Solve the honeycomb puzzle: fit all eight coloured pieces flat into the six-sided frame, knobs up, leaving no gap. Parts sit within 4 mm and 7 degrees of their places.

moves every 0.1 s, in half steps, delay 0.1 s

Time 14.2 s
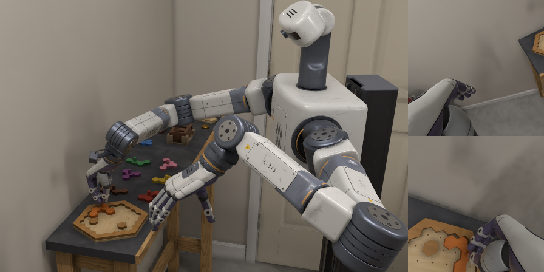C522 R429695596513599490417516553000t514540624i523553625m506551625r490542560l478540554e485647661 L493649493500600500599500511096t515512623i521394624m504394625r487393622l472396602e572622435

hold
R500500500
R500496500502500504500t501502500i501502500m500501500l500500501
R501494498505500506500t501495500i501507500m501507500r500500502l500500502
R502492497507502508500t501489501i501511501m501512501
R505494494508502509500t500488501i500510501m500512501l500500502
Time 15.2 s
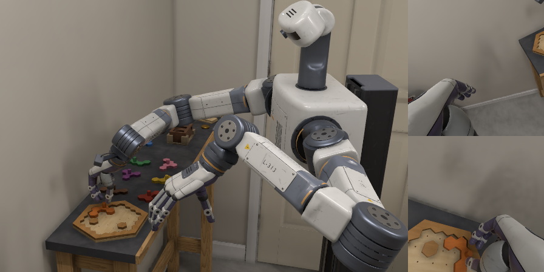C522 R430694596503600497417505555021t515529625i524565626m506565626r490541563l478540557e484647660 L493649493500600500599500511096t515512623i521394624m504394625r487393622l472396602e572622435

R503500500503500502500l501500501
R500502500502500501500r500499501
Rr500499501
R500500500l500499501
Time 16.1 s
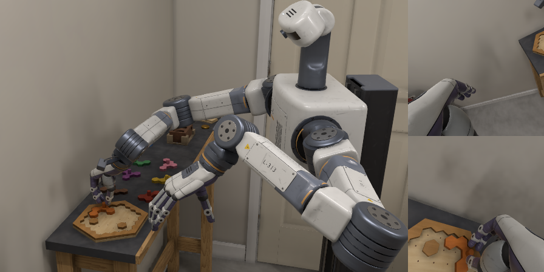C522 R431695595500600500417500555013t515532625i524560626m506561626r490540566l478539560e484648659 L493649493500600500599500511096t515512623i521394624m504394625r487393622l472396602e572622435

R500512500t500506500i500493500m500494500
R500504500t500501500i500496500m500495500
Rt501503499i499498499m500499499
Rt501506498i499497498m500499498r500500498l501500498
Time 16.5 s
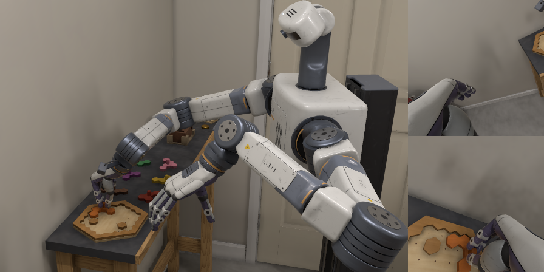C522 R431698595500600500417500555004t515535625i524553627m506555626r490540566l478539560e485649659 L493649493500600500599500511096t515512623i521394624m504394625r487393622l472396602e572622435

Ri500500498r500500497
Rt501506498i500501499l501500497
R500496500r500500497
R500476500i499498499l500501498
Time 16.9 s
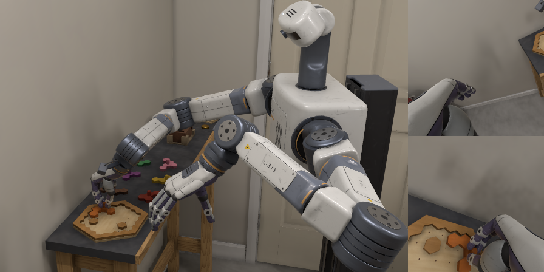C522 R431698595500600500417500555004t515536624i524555626m506557625r490540563l479539557e485649659 L493649493500600500599500511096t515512623i521394624m504394625r487393622l472396602e572622435

R497456500t500503499r500501498
R497450500497504498500e493474502
R498460503492508491500
R496478505486514482500
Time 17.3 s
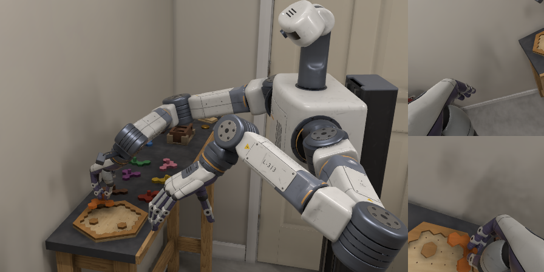C522 R431690595501600498418502557004t515536624i524555626m506557625r490541561l479540555e484646659 L493649493500600500599500511096t515512623i521394624m504394625r487393622l472396602e572622435

R494498508484518478500
R494508505486516482500
R496506502491510488500
R500504500495504494500
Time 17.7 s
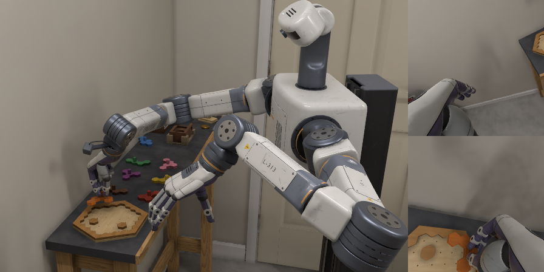C522 R430689596513598488425517564004t515536624i524555626m506557625r490541561l479540555e484646659 L493649493500600500599500511096t515512623i521394624m504394625r487393622l472396602e572622435

R500500500
hold
hold
hold
R498504499502492501500t500504499l500500499
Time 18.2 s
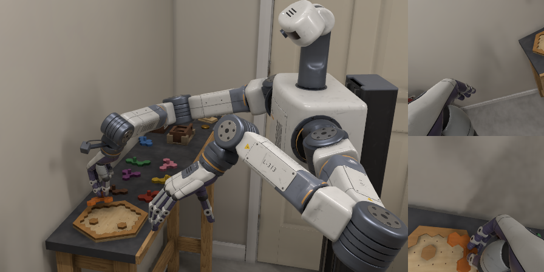C522 R430689596515598485427521565004t515536624i524555626m506557625r490541561l479540555e484646658 L493649493500600500599500511096t515512623i521394624m504394625r487393622l472396602e572622435

R498510499503486500500r500500499
R498522499503488500500
R500532500
R500532500
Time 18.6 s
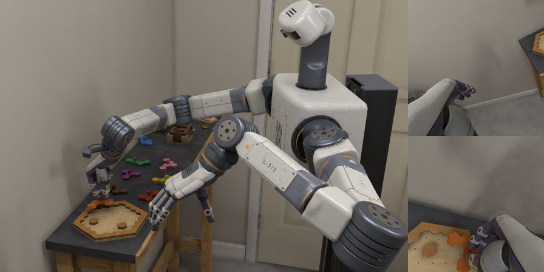C522 R430692596516598488422520560004t515536624i524555626m506557625r490541560l478540555e484646659 L493649493500600500599500511096t515512623i521394624m504394625r487393622l472396602e572622435

R500526500
R496514502
R495506504500500503500
R500504500510500513500
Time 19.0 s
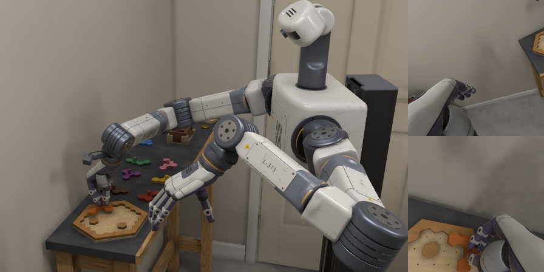C522 R430697596516598488422520560004t515536624i524554626m506557625r490541560l478540554e485649658 L493649493500600500599500511096t515512623i521394624m504394625r487393622l472396602e572622435

R508506493522500521500
R509508492522500521500e492496484
R506508495514500515500
R502504497507500508500
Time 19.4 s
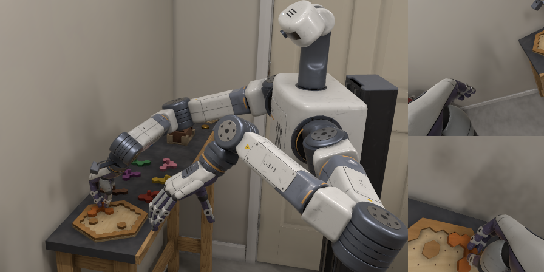C522 R430698596503600500421502561004t515536624i524554626m506556625r490541560l478540554e484649656 L493649493500600500599500511096t515512623i521394624m504394625r487393622l472396602e572622435

R501502498503500502500
hold
hold
hold
Rt500501500i500499500m500499500
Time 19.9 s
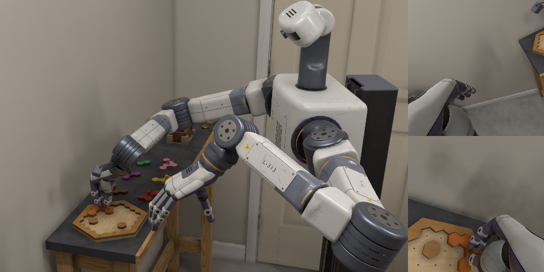C522 R430698596501600502421499561005t515536624i524554626m506557625r490541560l478540554e483649656 L493649493500600500599500511096t515512623i521394624m504394625r487393622l472396602e572622435

R500500500t500499500i500501500m500501500
Rt500496500i500503500m500503500
Rt500495500i500505500m500505500
R500498500t500491500i500512500m500509500r500500502l500500502
R500480500t501491500i500512499m500506500r500500503l501499503
R500462503t501496500i500507499r500501503
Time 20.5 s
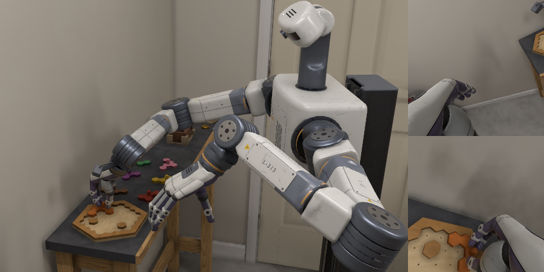C522 R430698596501600502421499561020t515529624i524563626m506564625r490541561l478540556e483649656 L493649493500600500599500511096t515512623i521394624m504394625r487393622l472396602e572622435

R501456516500498500500t500501500i500501500r500500502l500499502
R503464532500496500500i500498500r500500502l500500502
R505480561497492500500
R508494583497488500500i500499500r500500502e536488586
